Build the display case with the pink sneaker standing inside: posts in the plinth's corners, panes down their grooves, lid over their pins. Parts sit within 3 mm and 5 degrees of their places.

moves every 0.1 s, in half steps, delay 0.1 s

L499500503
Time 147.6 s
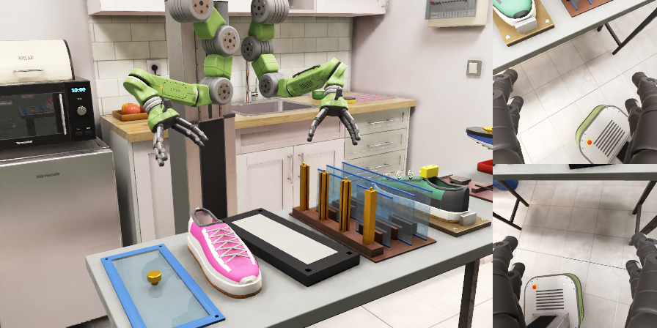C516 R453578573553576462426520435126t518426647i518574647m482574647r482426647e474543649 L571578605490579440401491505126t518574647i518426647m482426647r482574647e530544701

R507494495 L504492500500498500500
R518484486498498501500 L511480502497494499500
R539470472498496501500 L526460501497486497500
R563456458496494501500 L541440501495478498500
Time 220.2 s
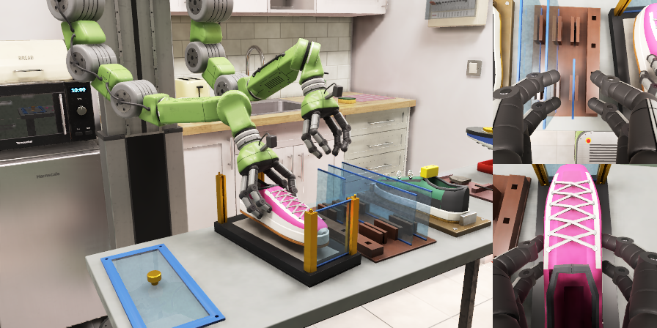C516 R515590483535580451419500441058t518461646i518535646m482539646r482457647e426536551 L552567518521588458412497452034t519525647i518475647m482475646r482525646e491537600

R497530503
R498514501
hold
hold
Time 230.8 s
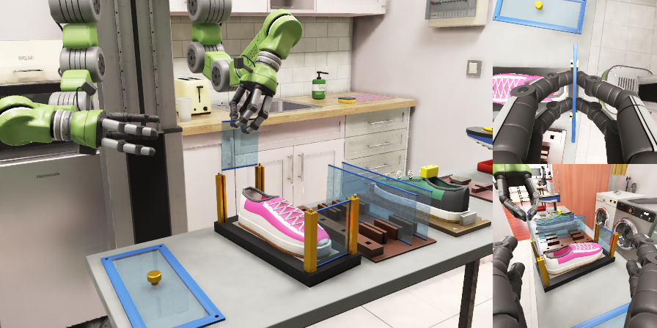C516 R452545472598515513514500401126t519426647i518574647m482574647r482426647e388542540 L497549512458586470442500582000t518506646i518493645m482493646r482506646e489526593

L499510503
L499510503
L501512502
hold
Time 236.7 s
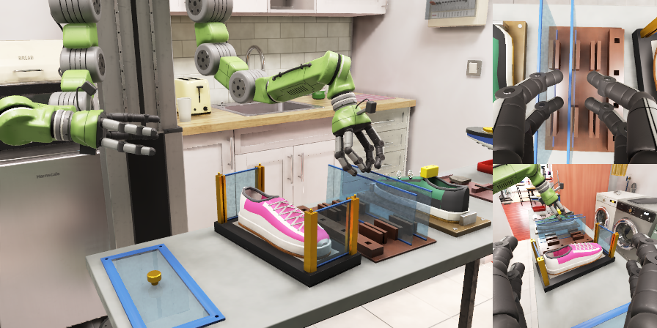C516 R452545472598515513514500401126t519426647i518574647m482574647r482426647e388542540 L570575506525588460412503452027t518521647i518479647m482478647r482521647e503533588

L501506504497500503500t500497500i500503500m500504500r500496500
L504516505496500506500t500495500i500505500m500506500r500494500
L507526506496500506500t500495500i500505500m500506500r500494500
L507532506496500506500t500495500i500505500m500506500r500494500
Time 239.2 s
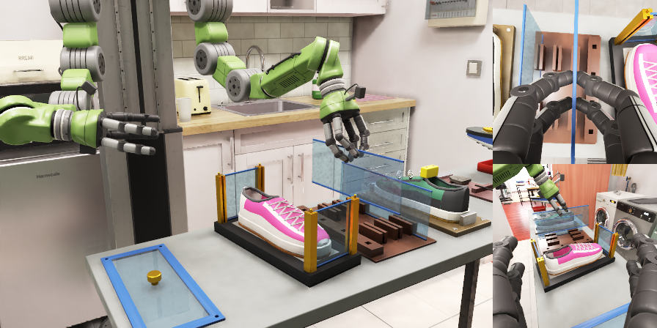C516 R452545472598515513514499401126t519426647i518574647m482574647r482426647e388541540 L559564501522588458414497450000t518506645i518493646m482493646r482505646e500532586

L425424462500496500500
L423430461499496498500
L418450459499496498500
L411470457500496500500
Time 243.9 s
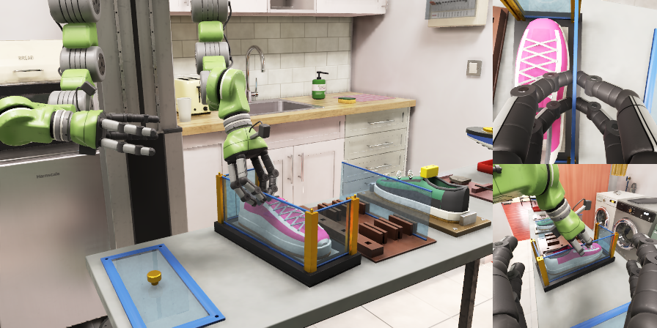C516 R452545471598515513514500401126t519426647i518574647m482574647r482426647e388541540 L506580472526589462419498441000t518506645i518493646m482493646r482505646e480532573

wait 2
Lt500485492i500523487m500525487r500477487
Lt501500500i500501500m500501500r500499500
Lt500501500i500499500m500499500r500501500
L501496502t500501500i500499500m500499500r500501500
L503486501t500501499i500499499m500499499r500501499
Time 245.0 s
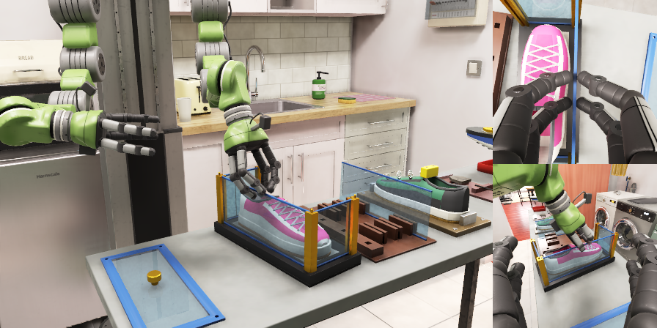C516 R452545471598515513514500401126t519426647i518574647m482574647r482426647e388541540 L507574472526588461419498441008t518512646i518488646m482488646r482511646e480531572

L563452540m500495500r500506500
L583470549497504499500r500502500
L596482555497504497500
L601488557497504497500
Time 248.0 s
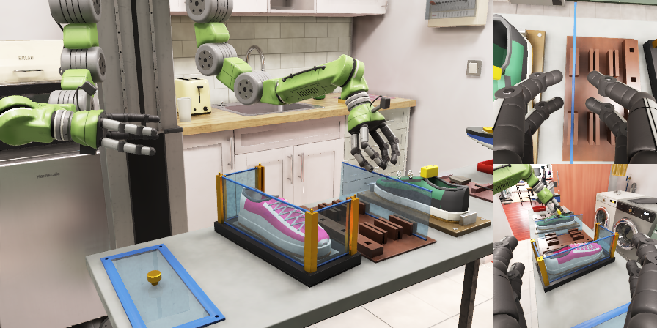C516 R452545472598515513514500401126t519426647i518574647m482574647r482426647e388540540 L582574513525583450412497452028t518522647i518478647m482478646r482522646e507535593

L501528502t500495500i500506500m500504500
L500534500t500495500i500506500m500504500r500495500
L498536501t500495500i500506500m500504500r500495500
L498532501t500495500i500506500m500504500r500495500
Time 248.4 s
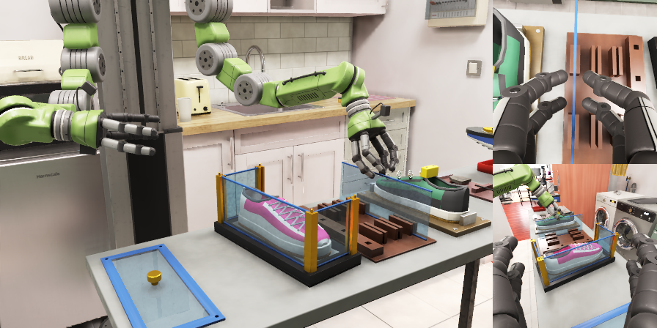C516 R452545472598515513514500401126t519426647i518574647m482574647r482426647e388540540 L582580513525583450412497452014t518515647i518485647m482483646r482517646e507536593

L499522503t500495500i500506500m500505500r500495500
L499514503t500495500i500506499m500505500r500495500
Lt500495500i500506499m500505500r500495500
Lt500500499i500501500m500505500r500495500
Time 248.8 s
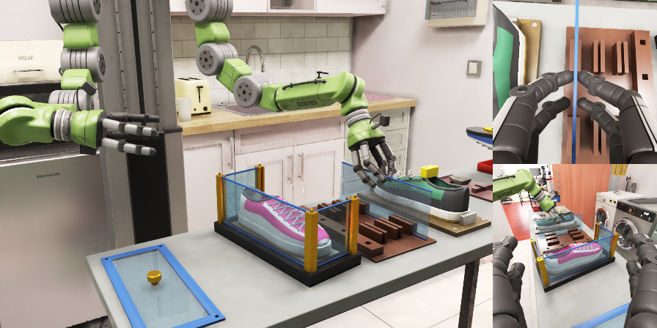C516 R452545472598515513514500401126t519426647i518574647m482574647r482426647e388540540 L582585513525583450412497452002t518509647i518491647m482488646r482511647e506538593

Lt500501499m500505500r500495500
Lt500498499i500502499m500501500r500499499
Lt500486495i500519491m500516492r500483491
Lt500475487i500534478m500531479r500467478
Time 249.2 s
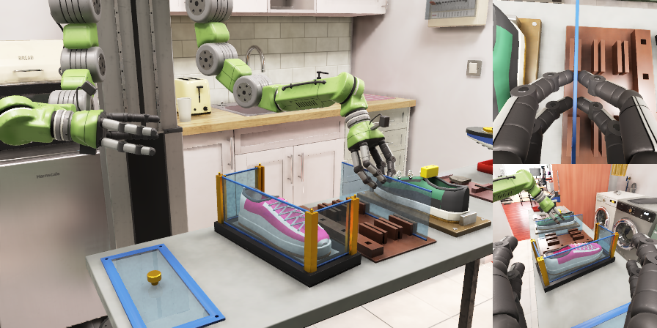C516 R452545472598515513514500401126t519426647i518574647m482574647r482426647e388540540 L582585513525583450412497452002t518509646i518491647m482491647r482508647e506538593

Lt500469480i500543466m500541468r500458468
L499492503m500540469r500460469
L498482501
L496466501r500461470
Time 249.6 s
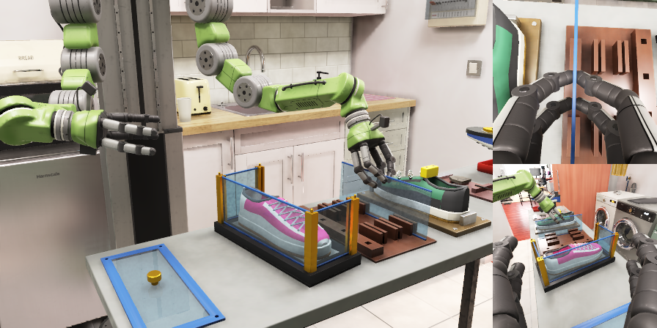C516 R452545472598515513514500401126t519426647i518574647m482574647r482426647e388541540 L582585513525583450412497452000t518506646i518493646m482493646r482506646e506538593

L491454499
L477440492500498500500
L461432483
L444428477499496498500
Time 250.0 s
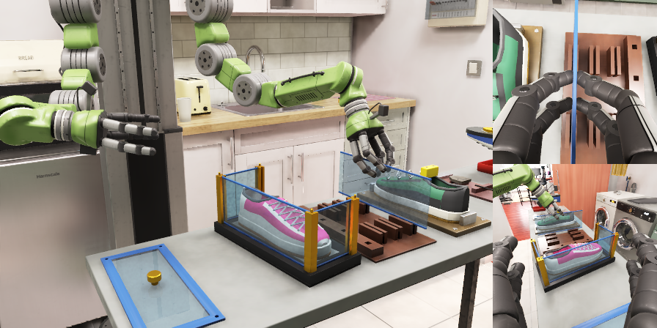C516 R452545472598515513514500401126t519426647i518574647m482574647r482426647e388541540 L580577512525583450413497451000t518506646i518493646m482493646r482506646e505536593

L432426473499496498500
L426424469499494498500
L425424467
L426426469500496500500
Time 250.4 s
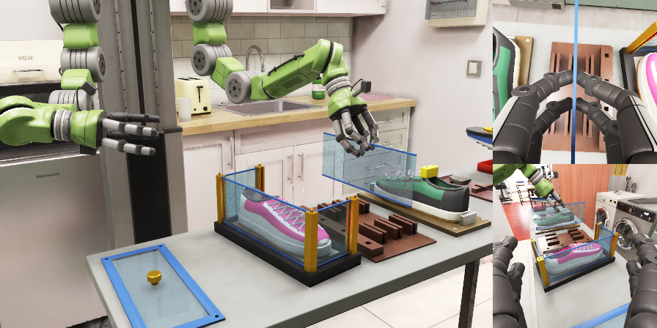C516 R452545472598515513514500401126t519426647i518574647m482574647r482426647e388540540 L567562506528582450414498449000t518506646i518493646m482493646r482506646e499534592

L426430469500496500500
L422440466500496500500
L415458464502496499500
Re501498497 L413480463500496500500e471500479
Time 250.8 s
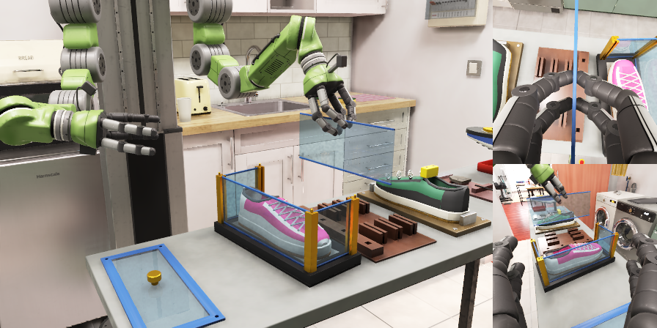C516 R452545472598515513514500401126t519426647i518574647m482574647r482426647e388540540 L551548499531582451416499446000t518506646i518493646m482493646r482506646e494530588

L413494463499494498500
L426502469t500471480m500539471r500462472
L444504477500496500500
L465504488
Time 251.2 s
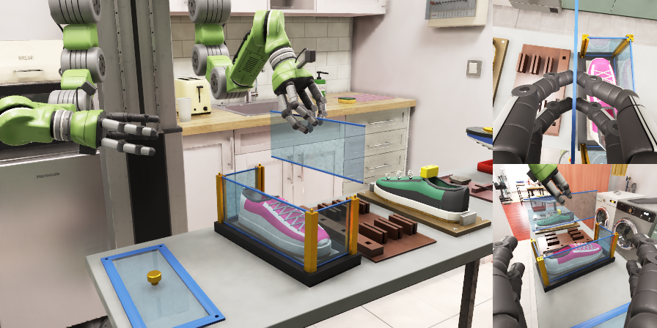C516 R452545472598515513514500401126t519426647i518574647m482574647r482426647e388540540 L534545492533582453418500443000t518506646i518493646m482493646r482506646e488530585

L481502495
hold
hold
hold
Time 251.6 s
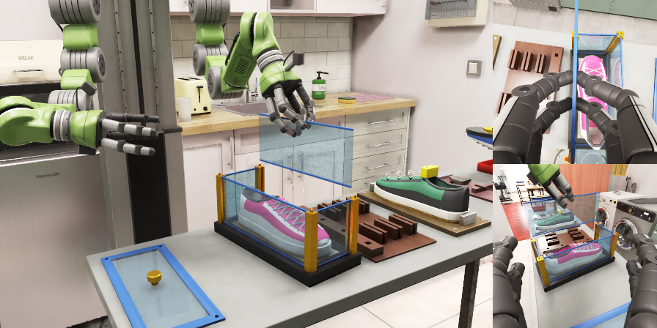C516 R452545472598515513514500401126t519426647i518574647m482574647r482426647e388540540 L529546489534582453419500442000t518506646i518493646m482493646r482506646e486530584

hold
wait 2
L501498504
hold
hold
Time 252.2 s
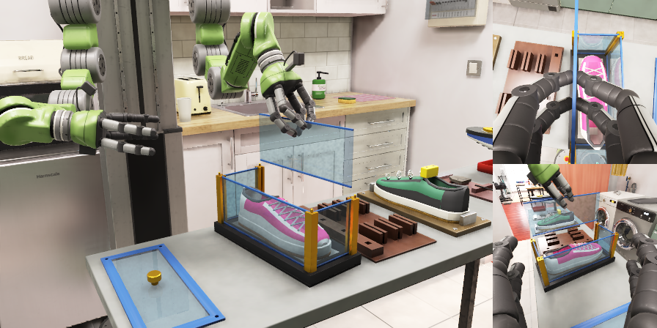C516 R452545472598515513514500401126t519426647i518574647m482574647r482426647e388540540 L529547489533582453419500442000t518506646i518493646m482493646r482506646e486530584

L499498503499500498500
hold
L499502503
L501508502
L501512502
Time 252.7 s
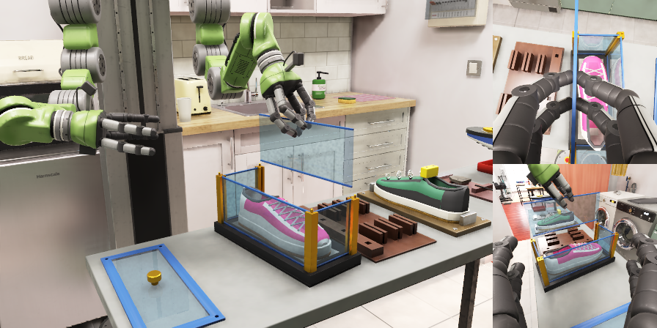C516 R452545472598515513514500401126t519426647i518574647m482574647r482426647e388540540 L529547489534581453419500442000t518506646i518493646m482493646r482506646e486530585

L501510502
L501508502
L500508504t500470479
L498508505
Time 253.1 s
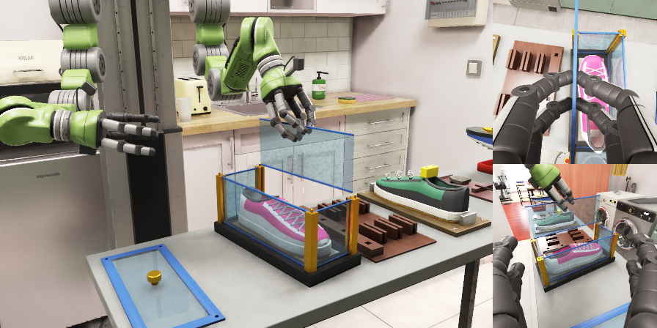C516 R452545472598515513514500401126t519426647i518574647m482574647r482426647e388540540 L529549489534581453419501442000t518506646i518493646m482493646r482506646e485531585

L498506505
L499508503
L499510503
L499508503
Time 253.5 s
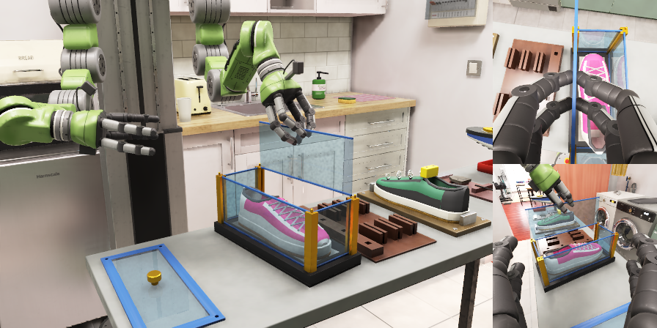C516 R452545472598515513514500401126t519426647i518574647m482574647r482426647e388540540 L529551489534581453419500442000t518506646i518493646m482493646r482506646e485532586

hold
hold
hold
L501504504i500543466r500463473
L503512503501500502500
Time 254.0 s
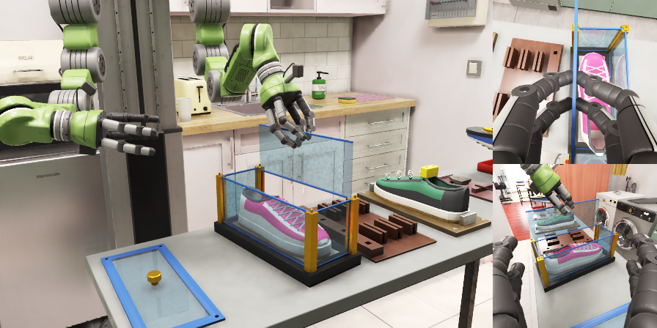C516 R452545472598515513514500401126t519426647i518574647m482574647r482426647e388540540 L529553489534581453419501442000t518506646i518493646m482493646r482506646e485533586

L503524501
L503534501501500502500
L501552502
L499566503
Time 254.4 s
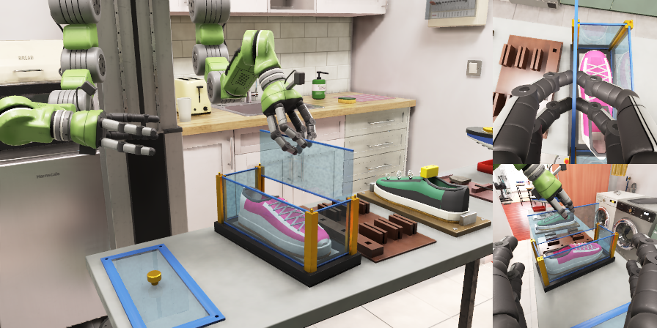C516 R452545472598515513514500401126t519426647i518574647m482574647r482426647e388540540 L529558489533582454419500442000t518506646i518493646m482493646r482506646e485534587

L497572503
L499570503
L499562503
L499550503500498500500
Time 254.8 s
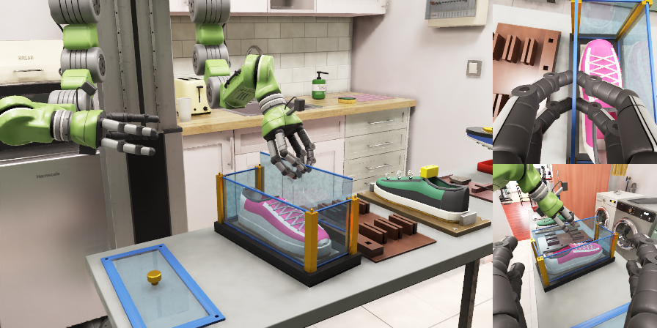C516 R452545472598515513514500401126t519426647i518574647m482574647r482426647e388540540 L529573489533582454419500442000t518506646i518493646m482493646r482506646e484538589

L499534503
L499516503
L499504503
hold
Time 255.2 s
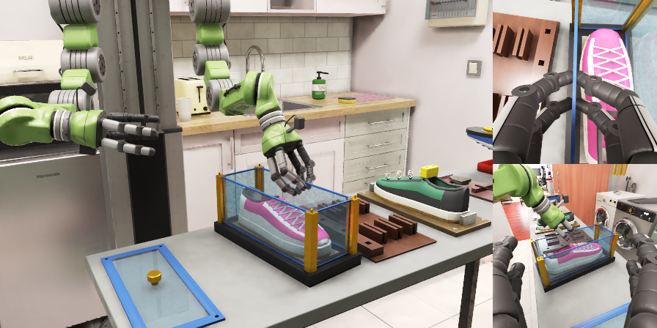C516 R452545472598515513514500401126t519426647i518574647m482574647r482426647e388540540 L529581489533583454419500441000t518506646i518493646m482493646r482506646e484540590

hold
R499506498500504504500t500506500i500494500m500494500r500506500 Lt500483491i500525486m500522488r500479489
R501514491499508509500t500512500i500489500m500489500r500511500 L501498502t500499500i500501500m500501500r500499500
R502526482499514515500t500512500i500489499m500490499r500511499 Lt500501500i500499500m500499500r500501500
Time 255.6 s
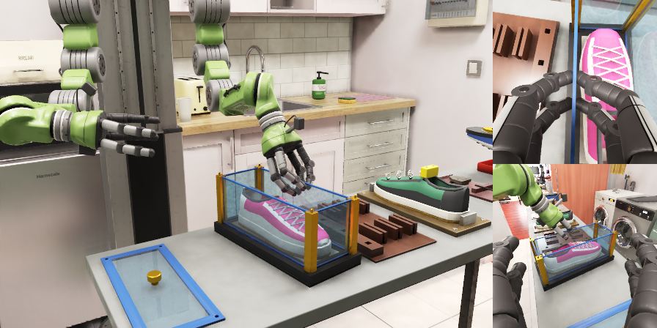C516 R452546471598517512512500401123t519430647i518570647m482570648r482430647e388540541 L529581489533582454419500441000t518506646i518493647m482492646r482506646e484540590

R501538476500520522500t500509500i500490499m500491499r500510499 L501496502t500501500i500499500m500499500r500501500
R501546470499526526500t500506500i500489500m500490500r500511500 L503486501t500501499i500499499m500499499r500501499
R502548467498528529500t500504500i500488500m500489500r500512500 L501470502t500502499i500499499m500498499r500502499
R502544465500528528500t500505500i500488500m500488500r500512500 L504454509497504497500t500509500i500491500m500491500r500509500
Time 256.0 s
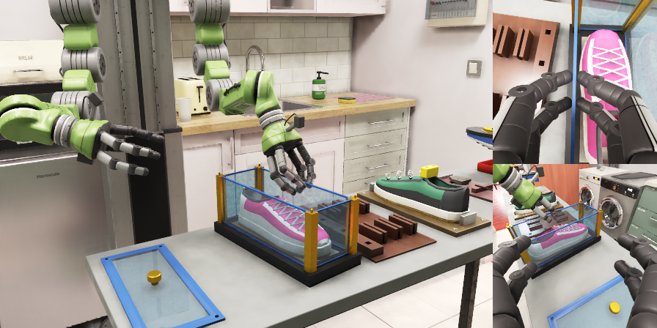C516 R452555464595532497497500400097t519443647i518555647m482557647r482444647e388541543 L529579489533583454419500441003t518509646i518490647m482490646r482509646e484540590

R501540463503528529500t500506500i500488500m500489500r500511500 L505448519494508496500t500515501i500486500m500486501r500515501
R501532459505528528500t500508500i500488500m500489500r500512500 L510452532489516494500t500518501i500483500m500483501r500518501
R504522455505526528500t500508500i500488500m500488500r500512500 L513462544486524491500t500518500i500482500m500482500r500519500
R505520462506528528500t500509500i500489500m500488500r500511500 L516472554481530490500t500517500i500482500m500482500r500518500
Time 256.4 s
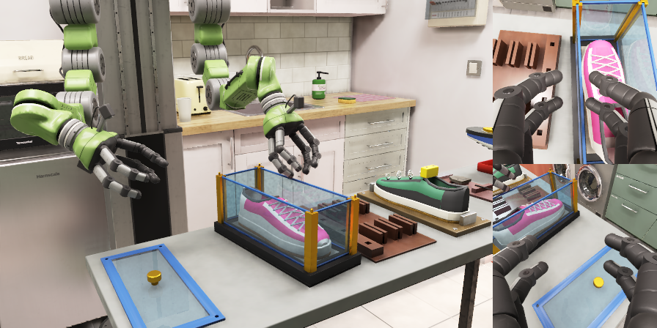C516 R452564455584551481478501402074t519451647i518541647m482543647r482459647e390542544 L530569493532578447414500448035t518526647i518475647m482475647r482525647e483540594

R504522473507528529500t500509500i500495500m500495500r500505500 L519474555479532489500t500517500i500482500m500481500r500518500
R504526483509528529500t500509500i500496500m500495500r500504500 L520476557479532491500t500517500i500482500m500481500r500519500
R503530492510528526500t500511500 L520476557477530492500t500517500i500481500m500481500r500519500
R503536497512528525500t500507499i500487498m500487498r500513498 L519476555476532494500t500517500i500481500m500482500r500519500
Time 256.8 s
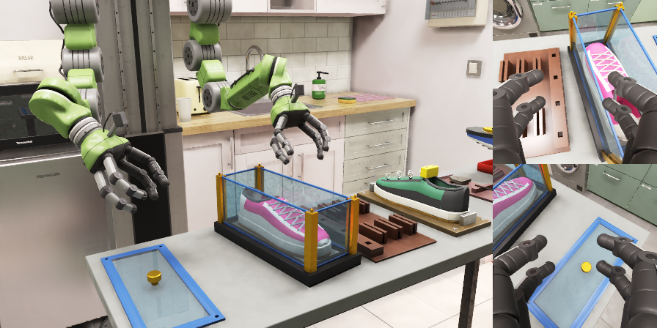C516 R452570449567568470459500409055t519462647i518533647m482534647r482467647e393540542 L534563504523567430405500469079t518548647i518453647m482452647r482547647e480543609

R503536497512528525500t500501500i500499500m500498500r500501500 L519476555476532494500t500516500i500482500m500482500r500518500
R502534495514526525500t500501500m500501500 L519476555477532496500t500515500i500482499m500483499r500518499
R502536495516526524500 L518476553478532498500
R503538497516526524500t500502500 L518474553476532499500t500507500
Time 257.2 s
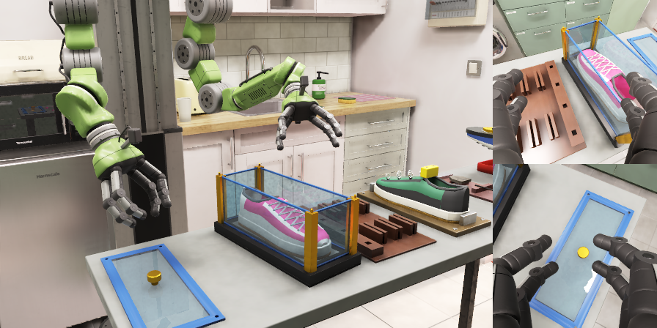C516 R452578448548581467442501418047t519467647i518530647m482530647r482470647e397539541 L538558515507554416400500491124t518569647i518429647m482429647r482571647e477545616

R503536497518526523500 L520474552476532499500m500499500r500501500
R503536497519528521500 L520476552475532501500
R500536496519528521500 L518476553476532505500
R502538495521526520500 L518476553476532505500
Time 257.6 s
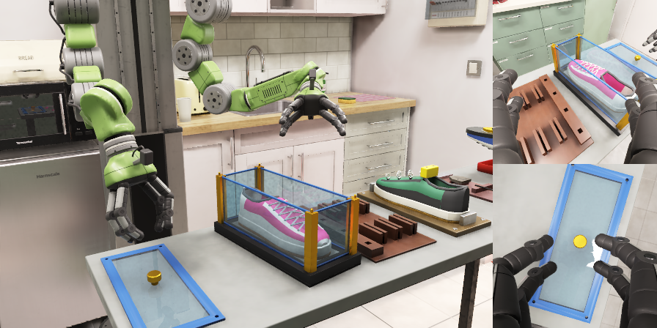C516 R452587447528592471427501431047t519468647i518531647m482531647r482468647e403536536 L542552526487538408401500514126t518574647i518426646m482426646r482574646e481545616

R502536495522526517500 L520476552478532504500
R502536495521526515500 L519476550479532508500
R500532496520522514500 L517478545481530507500
R499522496514516509500 L511484534487524505500
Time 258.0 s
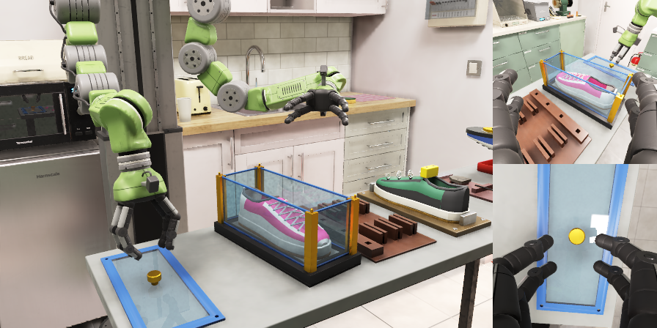C516 R452595445512598482416500446047t519468647i518531647m482531647r482468647e409530527 L546547536466522409406500535126t518574647i518426646m482426646r482574646e492544614

R497514499509512507500 L507490523491516505500
L501494513
hold
R496498501
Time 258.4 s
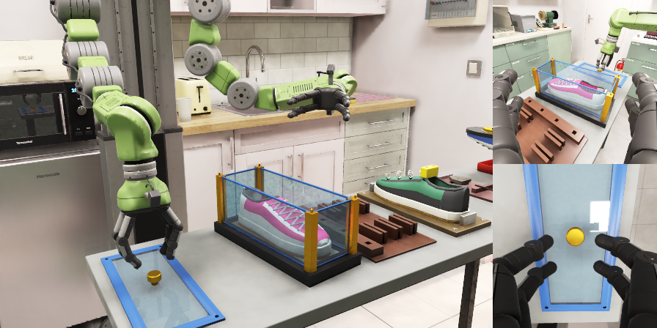C516 R452598445506599488412500452047t519468647i518531647m482531647r482468647e413525521 L547545540457515411410500544126t518574647i518426646m482426646r482574646e499542614

hold
hold
hold
L497498499
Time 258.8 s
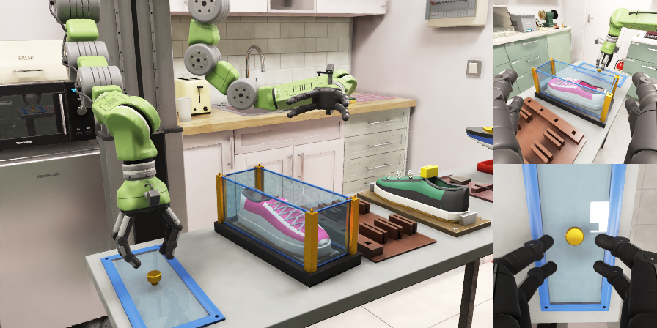C516 R452598445506599488412500452047t519468647i518531647m482531647r482468647e413525521 L547545540457516411410500544126t518574647i518426646m482426646r482574646e499542614

R496498500 L496498500
R496498500
hold
hold
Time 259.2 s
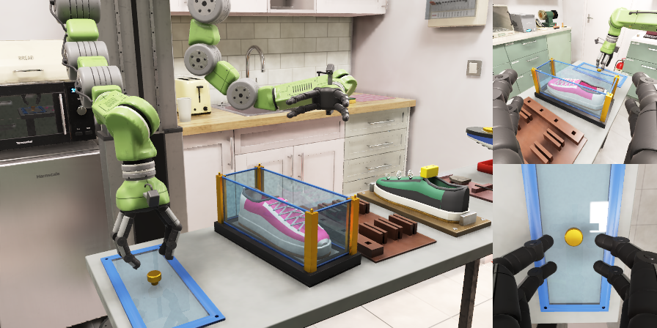C516 R452598445506599488412500452047t519468647i518531647m482531647r482468647e413525521 L547545540457516411410500544126t518574647i518426646m482426646r482574646e499542614

R498512505t500505500i500495500m500495500r500505500
R498528507502502499500
R497538508t500505500i500495500m500495500r500505500
R497536503t500505500i500495500m500495500r500505500
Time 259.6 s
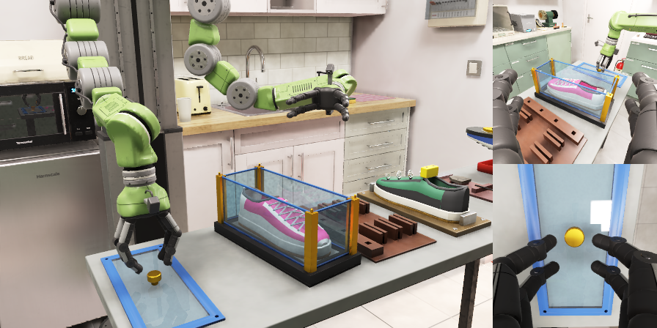C516 R452602445506599488412500453038t519473647i518527647m482527646r482472647e413526521 L547545540457516411410500544126t518574647i518426646m482426646r482574646e499542614

R499526503t500505500i500495500m500495500r500505500
R499514503t500505500i500495500m500495500r500505500
Rt500505500i500495500m500495500r500505500
Rt500505500i500495500m500495500r500505500
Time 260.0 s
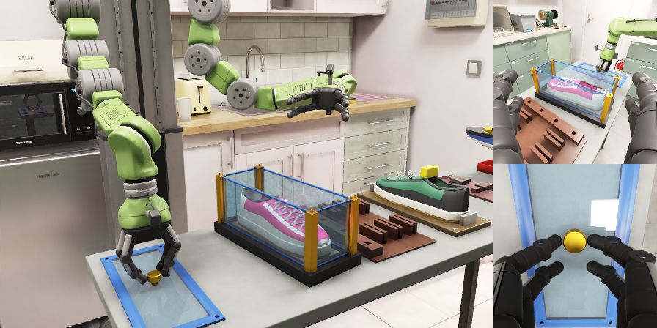C516 R452607446506599489412500453027t519479647i518522647m482522646r482478647e414526520 L547545540457516411410500544126t518574647i518426646m482426646r482574646e499542614

R498498501t500505500i500498500m500495500r500505500
Rt500500499i500500499m500495500r500505500
Rt500500499m500495500r500505500
Rm500495500r500505500
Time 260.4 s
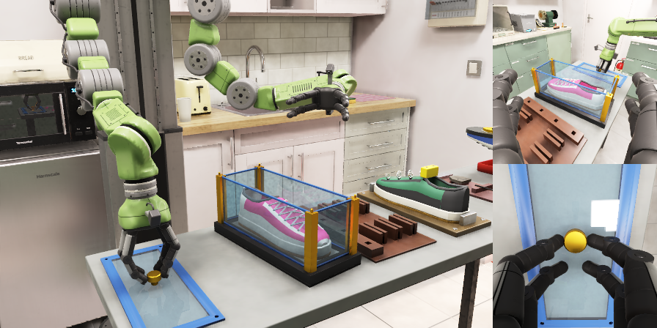C516 R452607446507599488412500453025t519480647i518521647m482516647r482484647e414527520 L547545540457516411410500544126t518574647i518426646m482426646r482574646e499542614

Rm500495500r500505500
Ri500501500m500495500r500505500
Rm500495500r500505500
Rm500495500r500506500
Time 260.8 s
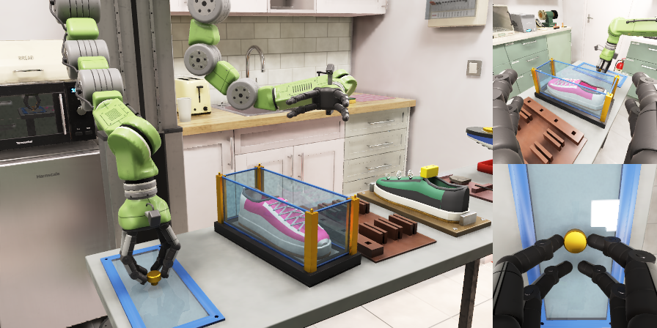C516 R452607446507599488412500453026t519480647i518522646m482510647r482490647e414527520 L547545540457516411410500544126t518574647i518426646m482426646r482574646e499542614

Rm500495500r500506500
Rt500507498i500490498m500491496r500509496
Rt500519492i500473489m500475485r500525484
Rt500529485i500459477m500462471r500537471
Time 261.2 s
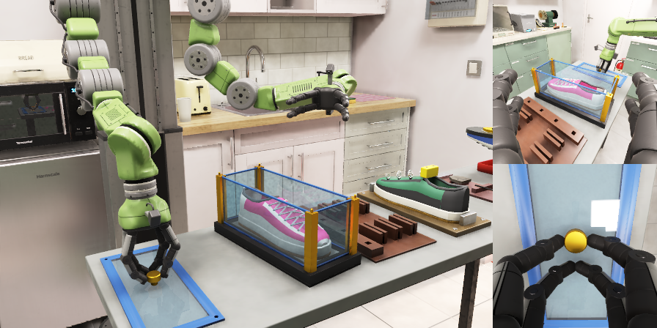C516 R452607446507599488412500453022t519482646i518521646m482506646r482494647e414527520 L547545540457516411410500544126t518574647i518426646m482426646r482574646e499542614

Rt500531483i500458474m500461469r500539469
hold
Rt500525487i500465481m500467477r500532477
Rt500518492i500473488m500475485r500525485
Rt500513495i500480492m500481490r500518490
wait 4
R497496503
hold
hold
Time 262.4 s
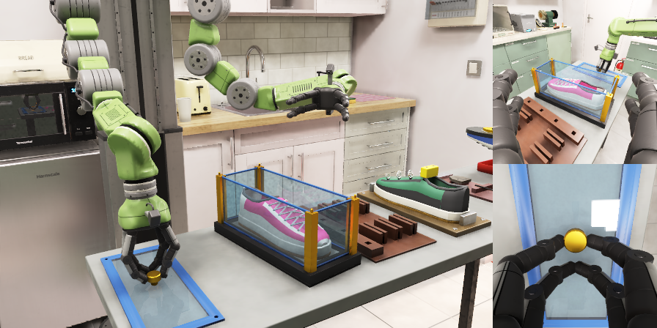C516 R452607446507599488412500453021t519483646i518520646m482505646r482495646e414527520 L547545540457516411410500544126t518574647i518426646m482426646r482574646e499542614

hold
R499490503
R499480503
R501464504
R505446509
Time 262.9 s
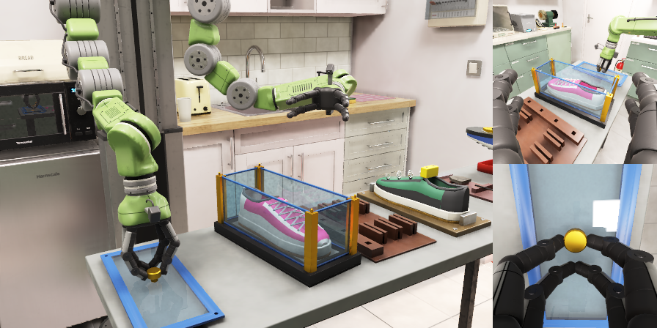C516 R452605446507599489412500453021t519483646i518520646m482505646r482495646e413526521 L547545540457516411410500544126t518574647i518426646m482426646r482574646e499542614

R515428511500498500500t500518492i500475489m500477486r500524486e505488507
R522418517t500521490i500471486m500473483r500527483e509488507
R529410521502496499500t500524488i500467483m500469479r500531479 Le506506498
R532408522502496499500t500526486i500463480m500466476r500534475
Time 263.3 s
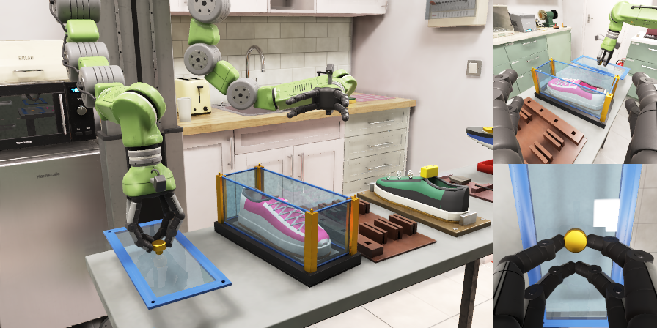C516 R456590448507599488412500452020t519483646i518520646m482505645r482495646e414525523 L547545540457516411410500544126t518574647i518426646m482426646r482574646e499542614

R532408522500496500500t500529485i500460477m500463472r500537472
R534408521500496500500t500530484i500458475m500461470r500539470 L498498501
R535414525
R541422527503496501500t500529484i500458474m500462470
